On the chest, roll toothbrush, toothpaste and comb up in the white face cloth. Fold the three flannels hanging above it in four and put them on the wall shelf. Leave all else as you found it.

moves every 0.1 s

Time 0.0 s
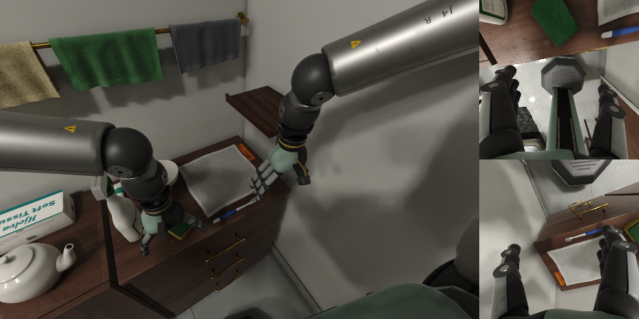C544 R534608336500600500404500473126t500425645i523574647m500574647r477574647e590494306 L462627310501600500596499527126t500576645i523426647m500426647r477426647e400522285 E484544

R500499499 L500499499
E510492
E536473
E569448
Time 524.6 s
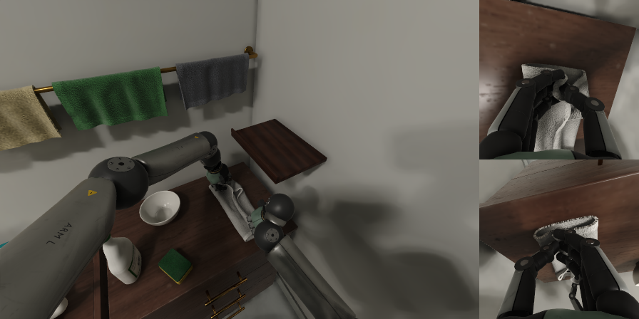C542 R520666345481593531408495461000t500493646i523499646m500506649r477500646e567639259 L485667395513595527585475546001t500508646i523499645m500490648r477499645e447570311 E492542

Rt500512494i500495498m500489495r500496498
Rt500512494
hold
hold
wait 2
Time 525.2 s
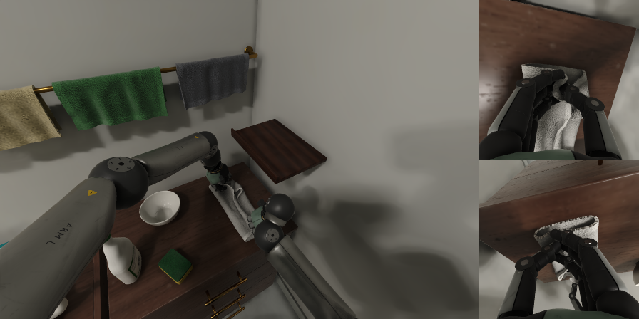C542 R520666345481593531408495461000t500494645i523495645m500507649r477497645e567639259 L485667395513595527585475546001t500508646i523499645m500490648r477499645e447570311 E492542

hold
hold
hold
hold
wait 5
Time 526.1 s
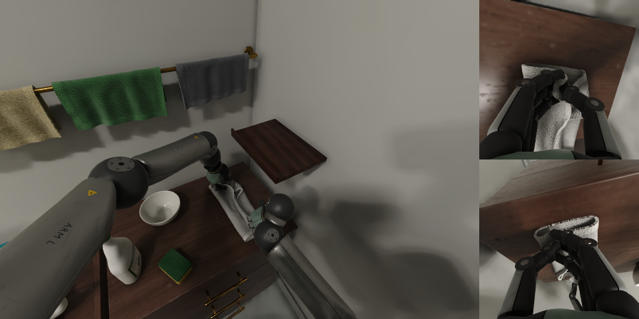C542 R520666345481593531408495461000t500494645i523495645m500507649r477497645e567639259 L485667395513595527585475546001t500508646i523499645m500490648r477499645e447570311 E492542

hold
hold
hold
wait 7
R500497499
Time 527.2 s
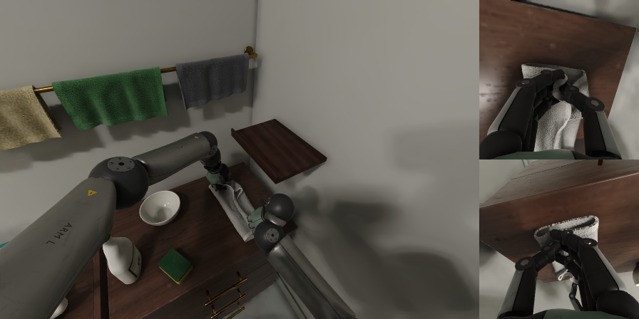C542 R520666345481593531408495461000t500494645i523495645m500507649r477497645e567639259 L485667395513595527585475546001t500508646i523499645m500490648r477499645e447570311 E492542

R499495499
R499494499502500499500
R499493498
hold
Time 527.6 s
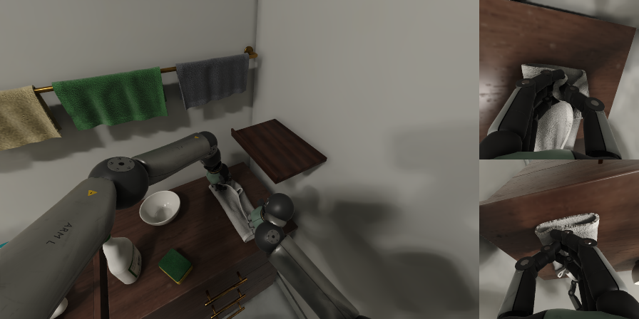C542 R519664344482593533408496461000t500494645i523495645m500507649r477497645e570639261 L485667395513595527585475546001t500508646i523499645m500490648r477499645e447570311 E492542

hold
hold
hold
hold
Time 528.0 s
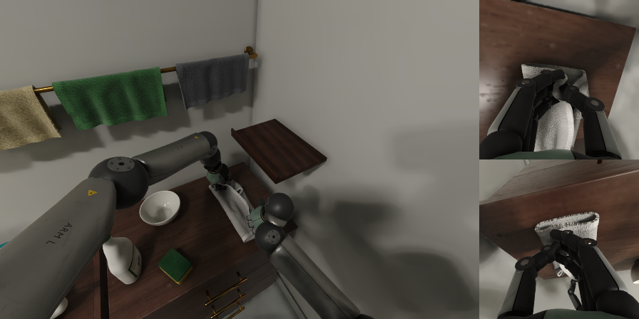C542 R519664344482593533408496461000t500494645i523495645m500507649r477497645e570639261 L485667395513595527585475546001t500508646i523499645m500490648r477499645e447570311 E492542

hold
hold
R499498499501500499500
R498495498t500507496i500503500m500491496r500503500
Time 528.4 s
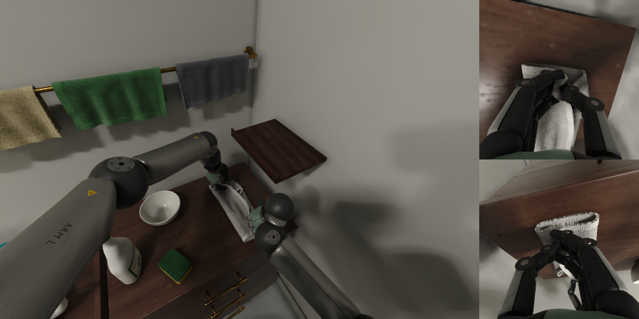C542 R519664344483593533408497461000t500494645i523495645m500507649r477497645e571639261 L485667395513595527585475546001t500508646i523499645m500490648r477499645e447570311 E492542

R497492497501500499500t500496499i500514502m500503498r500513502e510495512
R496492497501500498500t500484500i500522502m500514499r500520502
R496494496t500482500i500524502m500512499r500523502
R496496496501500499500m500513499
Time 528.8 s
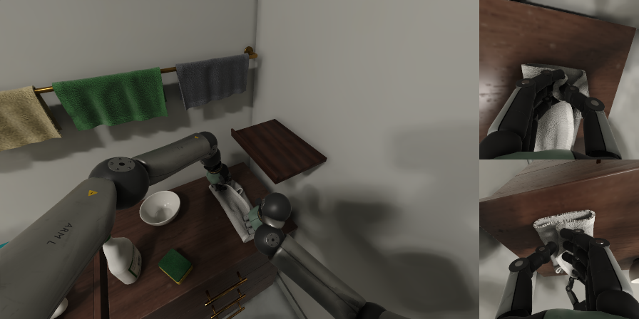C542 R518662343485593534408499461014t500484645i523514646m500516648r477514646e576636266 L485667395513595527585475546001t500508646i523499645m500490648r477499645e447570311 E492542

R497497497m500507499r500509500
R498498498
hold
hold
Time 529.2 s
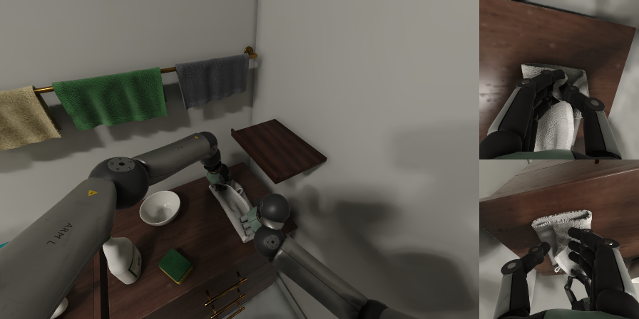C542 R517661343485593535408500461029t500476645i523523647m500523647r477523647e577636267 L485667395513595527585475546001t500508646i523499645m500490648r477499645e447570311 E492542

hold
hold
hold
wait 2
R500499499
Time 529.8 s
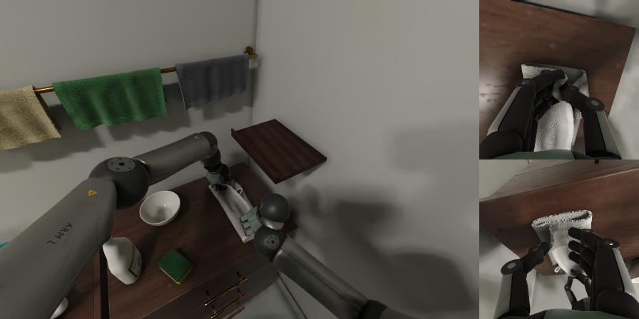C542 R517661343485593535408500461029t500476645i523523647m500523647r477523647e577636267 L485667395513595527585475546001t500508646i523499645m500490648r477499645e447570311 E492542

R501500500
R502502501
R502503501
R502504500
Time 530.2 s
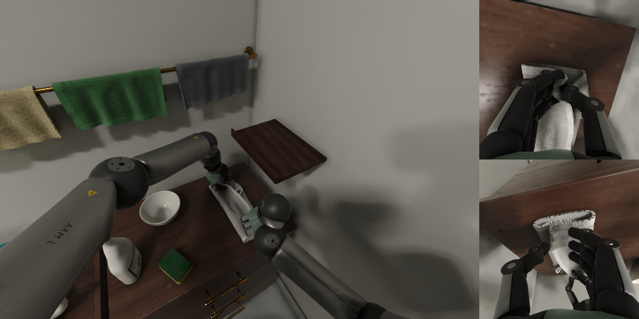C542 R518662344485593535408500461029t500476645i523523647m500523647r477523647e576637265 L485667395513595527585475546001t500508646i523499645m500490648r477499645e447570311 E492542

R502505500
R501505501499500500500
R500504501499500499500
R500503500
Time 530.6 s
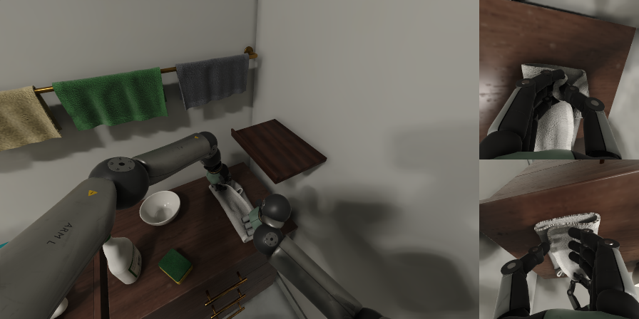C542 R519665344486593534408500461029t500476645i523523647m500523647r477523647e573638264 L485667395513595527585475546001t500508646i523499645m500490648r477499645e447570312 E492542

R500502500
R499501499499500500500
hold
R500499499
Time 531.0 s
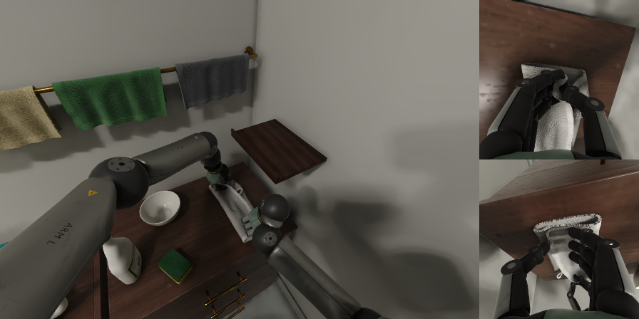C542 R519666345486593533408500461029t500476645i523523647m500523647r477523647e572638264 L485667395513595527585475546001t500508646i523499645m500490648r477499645e447570311 E492542

hold
Rt500502500i500498500m500498500r500498500
Rt500505500i500494500m500495500r500495500
Rm500495500
Rt500505500i500494500m500495500r500495500
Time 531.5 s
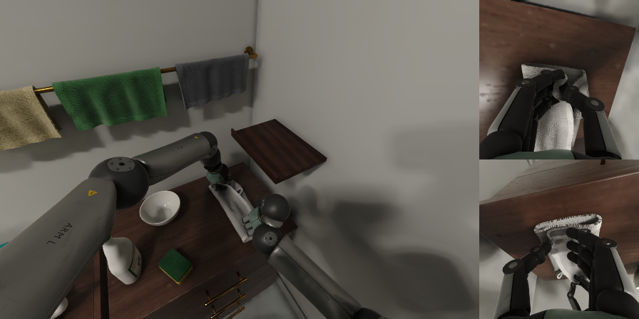C542 R519666345486593533408500461022t500479645i523519647m500519647r477519647e572638263 L485667395513595527585475546001t500508646i523499645m500490648r477499645e447570311 E492542

Rt500505500i500494500m500495500r500495500
Rt500505500i500494500m500495500r500495500
Rt500505500i500494500m500495500r500495500
Rt500505500i500494500m500495500r500495500
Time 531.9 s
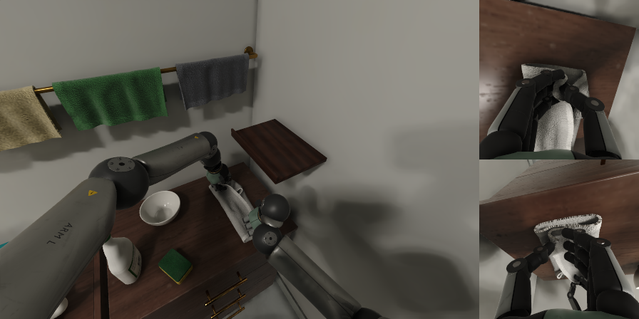C542 R519666345486593533408500461012t500484645i523512647m500514647r477514647e572638263 L485667395513595527585475546001t500508646i523499645m500490648r477499645e447570311 E492542

Rt500505500i500494500m500494500r500495500
Rt500505500i500494500m500494500r500495500
Rt500505500i500494500m500494500r500495500
Rt500505500i500494500m500494500r500495500
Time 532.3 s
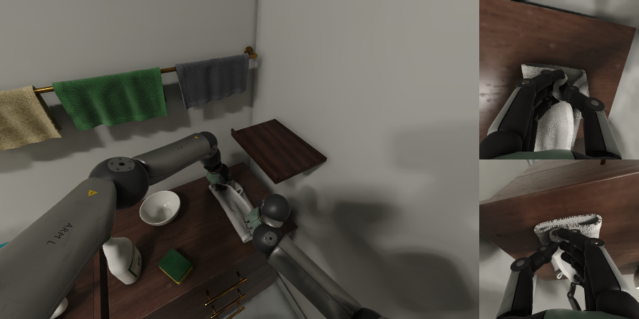C542 R519666345486593533408500461000t500489645i523505647m500508647r477508647e572638263 L485667395513595527585475546001t500508646i523499645m500490648r477499645e447570311 E492542

Rt500505500i500495500m500494500r500495500
Rt500506500m500493499r500495500
Rt500506499i500498499r500495499
Rt500503499i500498499m500495498r500499500
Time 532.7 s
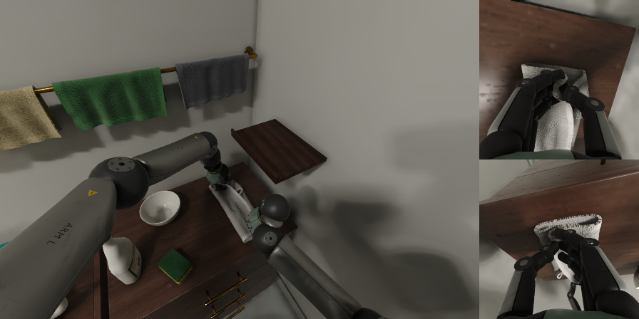C542 R519666345486593533408500461000t500492646i523501647m500506649r477503647e572638263 L485667395513595527585475546001t500508646i523499645m500490648r477499645e447570311 E492542

Rt500506497i500497499m500492497r500498499
Rt500510495i500496498m500490496r500496498
Rt500512494i500495498m500489495r500495498
R500499499
Ri500498499
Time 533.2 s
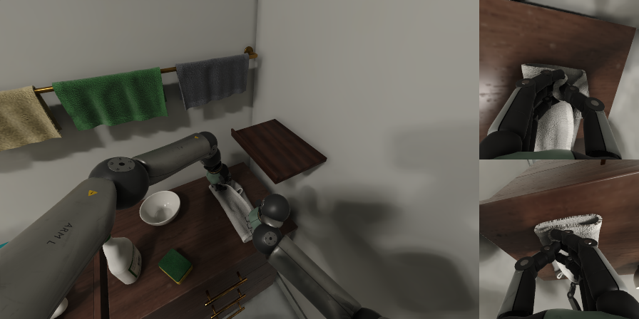C542 R519666345486593533408500461000t500494645i523496645m500507649r477498645e572638263 L485667395513595527585475546001t500508646i523499645m500490648r477499645e447570311 E492542

R500499499
hold
R500499499
R501499500
hold
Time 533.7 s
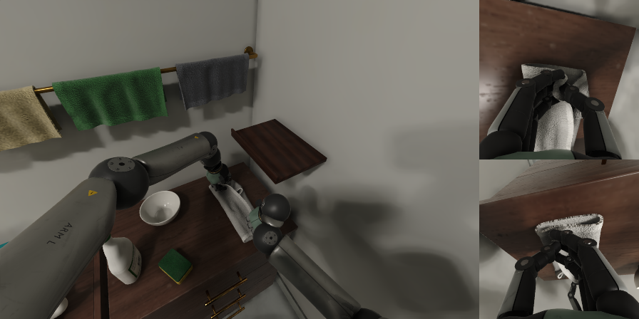C542 R519666345486593533408500461000t500495645i523495644m500507649r477497644e572638263 L485667395513595527585475546001t500508646i523499645m500490648r477499645e447570311 E492542

hold
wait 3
R500497499
R499494499
R497492499
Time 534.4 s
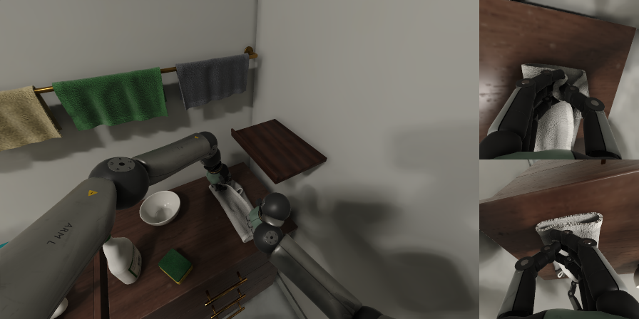C542 R519664345486593533408500461000t500495645i523495644m500507649r477497644e573637264 L485667395513595527585475546001t500508646i523499645m500490648r477499645e447570311 E492542

R495492499
R493493499
R491496500
R489498500501499500500
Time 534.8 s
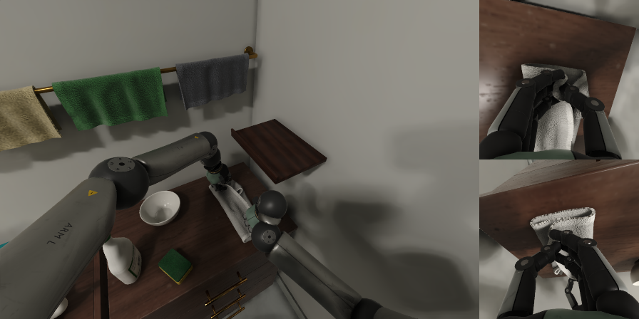C542 R516663345486593533408500461000t500495645i523495644m500507649r477497644e574636267 L485667395513595527585475546001t500508646i523499645m500490648r477499645e447570311 E492542

R489498500501498499500
R489499500
R490500500500498499500
R492502500
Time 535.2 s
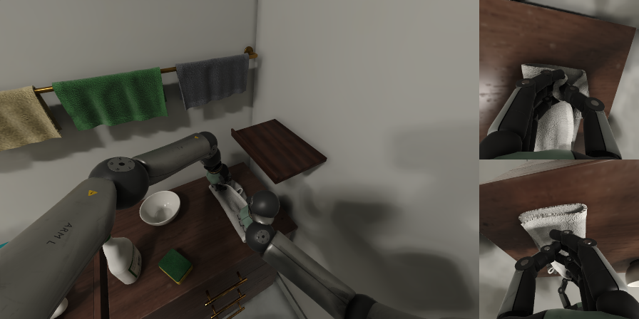C542 R512663346487593533409502458000t500495645i523495644m500507649r477497644e572636269 L485667395513595527585475546001t500508646i523499645m500490648r477499645e447570311 E492542

R494505500501498500500m500488495
R496507499e487504494
R499508499500499500500
R500506499t500499500i500509502m500497497r500507502
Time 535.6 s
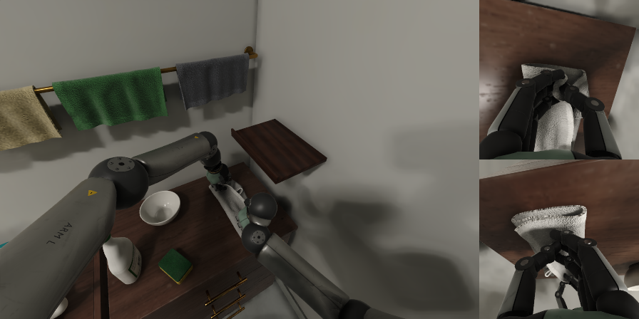C542 R511666346486593533410501457000t500495645i523495644m500507649r477497645e568637267 L485667395513595527585475546001t500508646i523499645m500490648r477499645e447570311 E492542

R500505499t500510495i500501500m500488495r500501500
R500502499i500499499
Ri500496499r500497499
Rt500509496
hold
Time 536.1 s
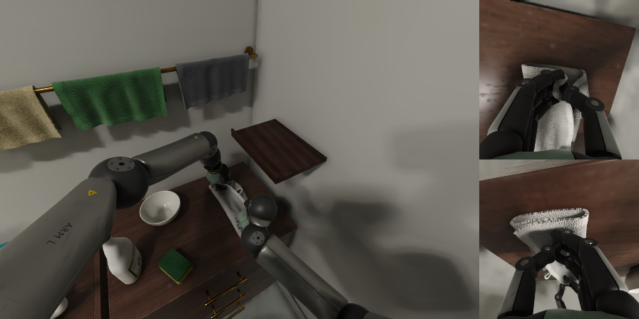C542 R510667346486593533410501457000t500495644i523495644m500508649r477498644e567638265 L485667395513595527585475546001t500508646i523499645m500490648r477499645e447570311 E492542

hold
hold
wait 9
R498499498 L499499498
R496499497 L498499497
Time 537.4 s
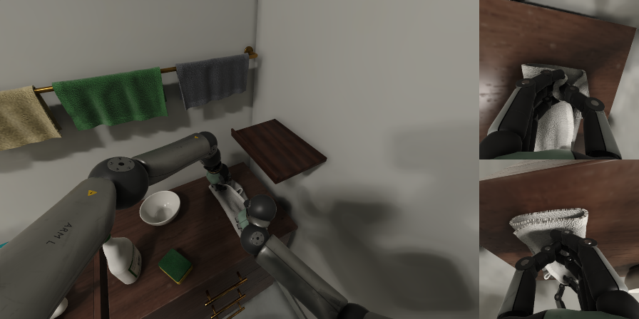C542 R510667346486593533410501457000t500495644i523495644m500508649r477497644e567638266 L485667395513595527585475546001t500508646i523499645m500490648r477499645e447570311 E492542

R495499497 L497499497499500500500
R494499496 L496498497
R492499495 L496498496
R492499495 L495498495499500500500
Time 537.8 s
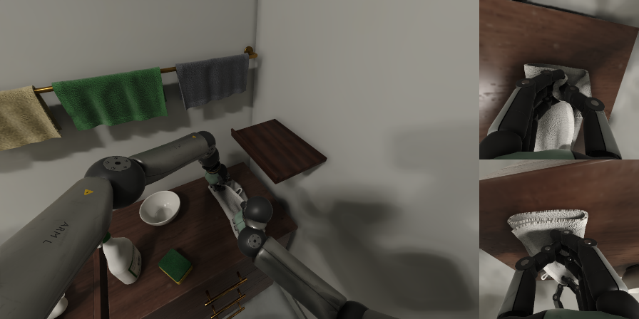C542 R507667344486593533410502457000t500495644i523495644m500508649r477497644e567637266 L483667394513596526585476547001t500508646i523499645m500490648r477499645e446569312 E492542

R492499495 L494498495
R492499495 L495498496
R493499495 L495499496499500500500
R493499494 L495499496
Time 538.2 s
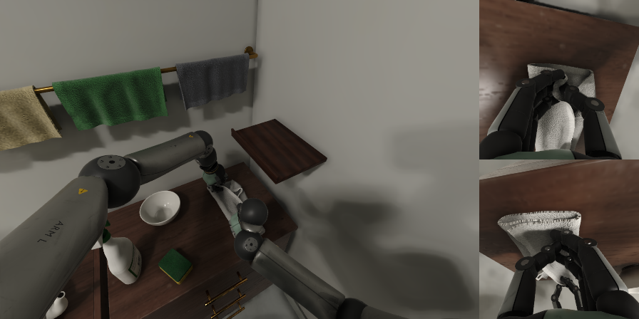C542 R504667342486593533410502457000t500495644i523495644m500508649r477497644e567637268 L482667393513596524585477547001t500508646i523499645m500490648r477499645e444569312 E492542

R493499495 L496498496
R492499495 L496498496499500500500
R493498496 L496498497
R496498497
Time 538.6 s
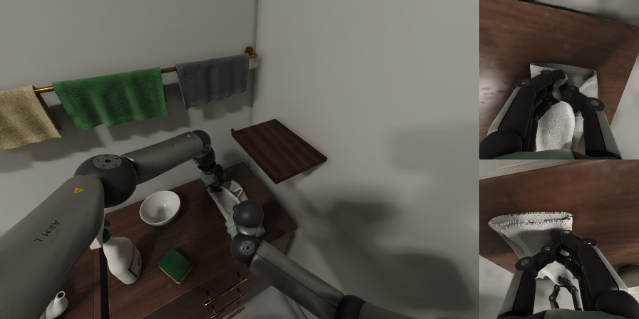C542 R501667341486593533410502457000t500495644i523495644m500508649r477497644e567637269 L480666392513596523585477547001t500508646i523499645m500490648r477499645e442568312 E492542

L499499498
hold
hold
hold
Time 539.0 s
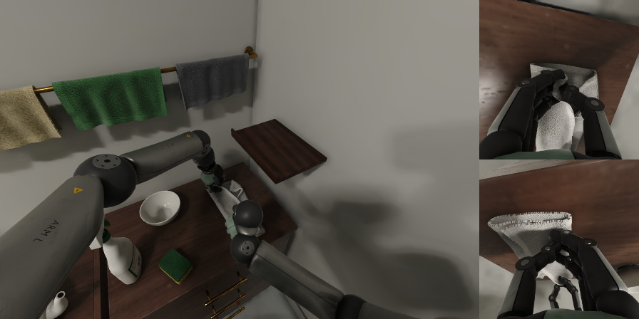C542 R501667341486593533410502457000t500495644i523495644m500508649r477497644e567636269 L480666392513596523585477547001t500508646i523499645m500490648r477499645e442568312 E492542

hold
hold
hold
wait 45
R499499498
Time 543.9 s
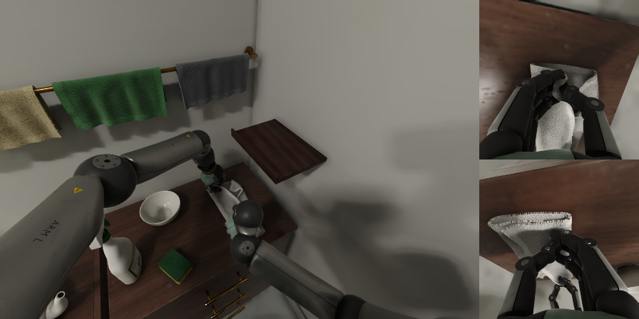C542 R501667341486593533410502457000t500495644i523495644m500508649r477497644e567637269 L480667392513596523585477547001t500508646i523499645m500490648r477499645e442568312 E492542

R498499498 Lt500496497i500495501m500504498r500495501
R497499498 Lt500508499i500485502m500493499r500484502
R496499497 Lt500518499i500479501m500486498r500483501
R496499496 Lt500520500i500482501m500485499r500480501
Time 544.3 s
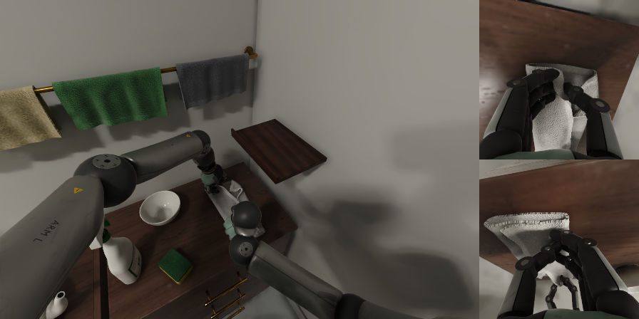C542 R500667340486593533410502457000t500495644i523495644m500508649r477497644e567636270 L480667392513596523585477547018t500518645i523483646m500481647r477485646e442568312 E492542

R496499497 Lt500514500i500487500
R496499497 L500495498m500495500
R496499497 L501491498500501499500r500496500
R497499497 L502487498501501497500
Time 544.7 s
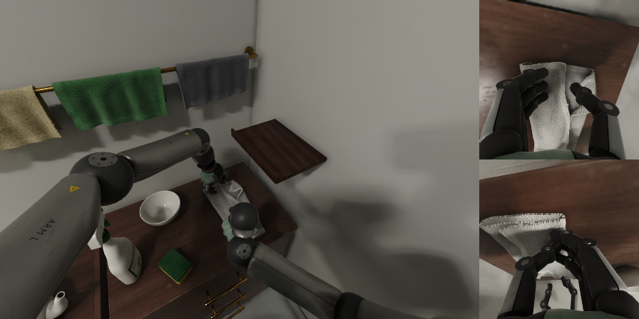C542 R498667339486593533410502457000t500495644i523495644m500508649r477497644e567636270 L480664392514596523585476546036t500528645i523474647m500474647r477474647e441567312 E492542

R498499498 L503485498501500496500
L506484498501500495500
L509484498501501495500
R500499499 L511486498501501494500
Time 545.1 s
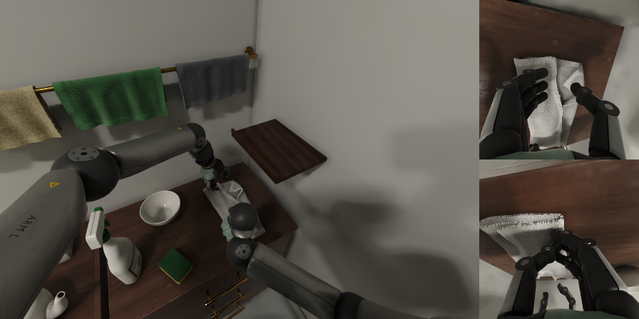C542 R498667339486593533410502457000t500495644i523495644m500508649r477497644e567636271 L484657392521595525584469545036t500528645i523474647m500474647r477474647e435564312 E492542

L513488497501501494500
L515490496501501494500
L515492496501501494500
L516494496500501494500
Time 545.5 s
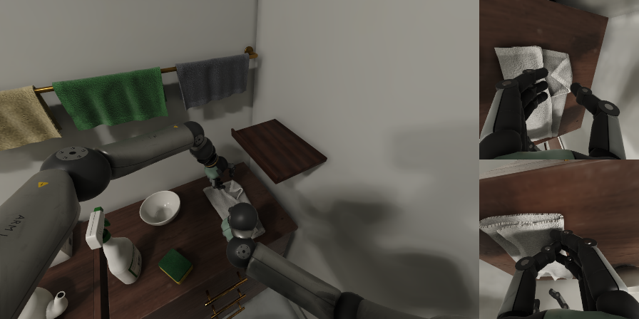C542 R498667339486593533410502457000t500495644i523495644m500508649r477497644e567636271 L490654391530592526581461544036t500528645i523474647m500474647r477474647e431564311 E492542

L515496496500501494500
L513497496501501495500
L509498497501500497500
L504498498
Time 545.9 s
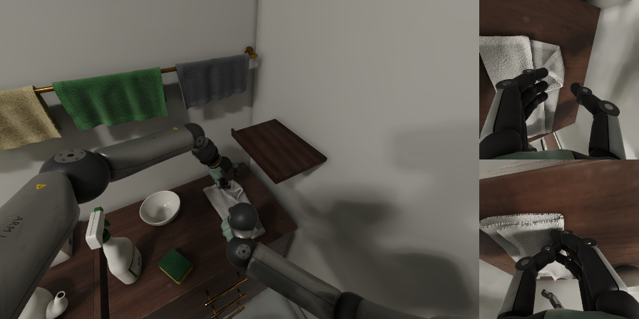C542 R498667339486593533410502457000t500495644i523495644m500508649r477497644e567636271 L495653390535590526579456543036t500528645i523474647m500474647r477474647e430565311 E492542

hold
hold
L500499499
hold
hold
L501499499
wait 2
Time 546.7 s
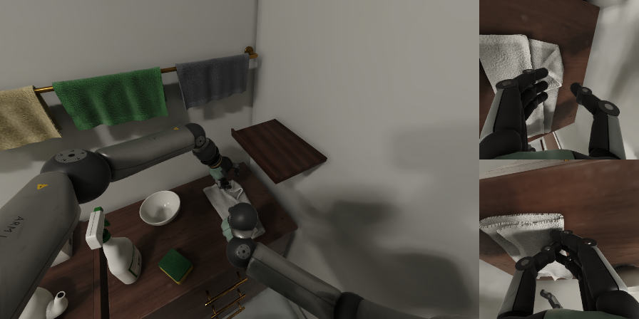C542 R498667339486593533410502457000t500495644i523495644m500508649r477497644e567636271 L496653390535590526579456543036t500528645i523474647m500474647r477474647e431565311 E492542

hold
L502500498t500496500i500503500m500503500r500504500
L505501497499501499500t500495500i500505500m500505500r500505500
L508503496t500495500i500505500m500505500r500505500
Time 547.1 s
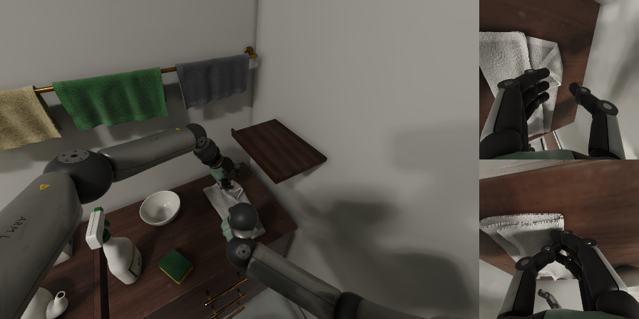C542 R498667339486593533410502457000t500495644i523495644m500508649r477497644e567636271 L497653390536590525579456543030t500525645i523477647m500477647r477477647e432565311 E492542

L509504496498501500500t500495500i500505500m500505500r500505500
L510505496t500498500i500501500m500501500r500501500
L510505496498500500500t500495498i500502499m500502499r500503499
L509506496498500500500t500498500i500502500m500502500r500502500
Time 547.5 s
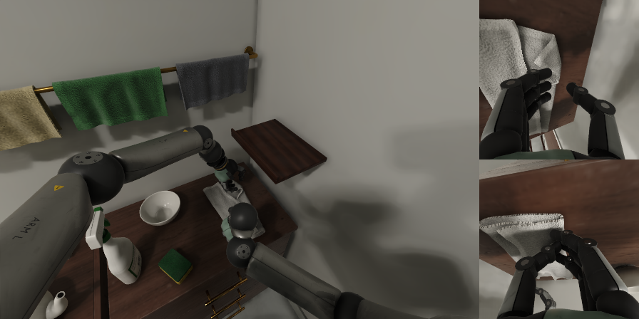C542 R498667339486593533410502457000t500495644i523495644m500508649r477497644e567636271 L502656388537590522579457544022t500520644i523480646m500480646r477481646e436567312 E492542

L508507496499501501500t500497500
L508508496499501501500t500496499i500502500m500502500r500502500
L507508498t500501500i500499500m500499500r500499500
L506509499499500501500t500501501i500501500m500501500r500499500
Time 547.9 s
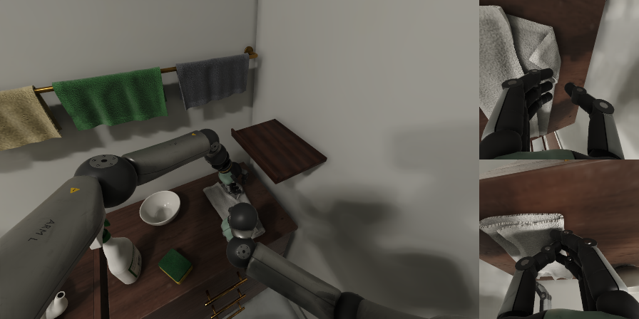C542 R498667339486593533410502457000t500495644i523495644m500508649r477497644e567636271 L505660388536591520580459544019t500519644i523481646m500481646r477482646e442569312 E492542

L505510499r500499500
L504511498499500501500i500501500m500501500
L503511499r500501500
L503510499500500501500
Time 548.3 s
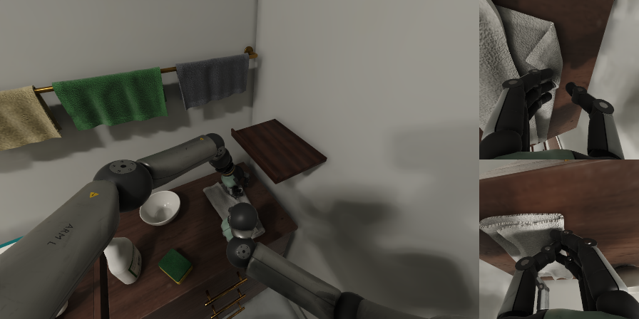C542 R498667339486593533410502457000t500495644i523495644m500508649r477497644e567636271 L507666388534592519581461544020t500520645i523482646m500482646r477482646e449571311 E492542

L502509499500500502500
L500507499
L500505498
hold
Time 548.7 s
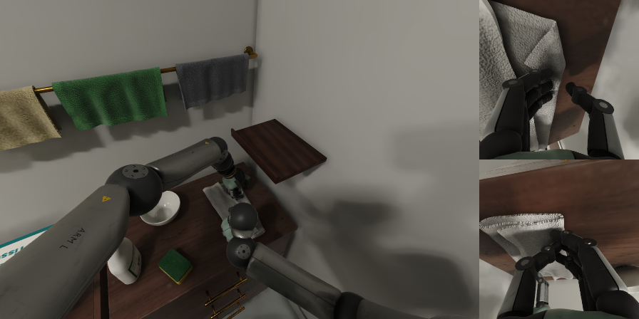C542 R498667339486593533410502457000t500495644i523495644m500508649r477497644e567636271 L507669388533593518581462544020t500520645i523482646m500482646r477482646e453574310 E492542

hold
hold
Lm500499500r500499500
hold
L499500498
Lm500499501
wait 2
Lt500496499i500503500m500502500r500503500
Lt500494500i500504500m500505500r500504500
